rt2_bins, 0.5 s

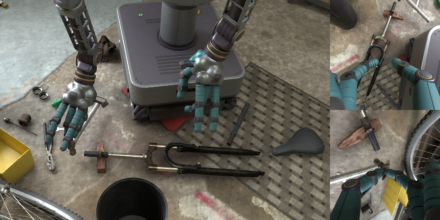R 419 -540 145, 47 -32 -82, 70 -43 57, 5, tips 0 -20 232, 37 137 228, 0 14 234, -37 125 232. L 471 -76 342, 7 -37 -93, -98 -17 0, 41, tips 0 36 232, 37 -164 206, 0 -33 235, -37 -164 207. Camera 1372 -420 1402, -62 18 -76, 20 98 7

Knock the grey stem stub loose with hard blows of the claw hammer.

0 132 119 140 135 142 128 255 128 129 127 128 128 128 128 128 128 128 128 128 128 128 128 128 128 128 203 128 128 128 128 128 128 128 128 128 128 128 128
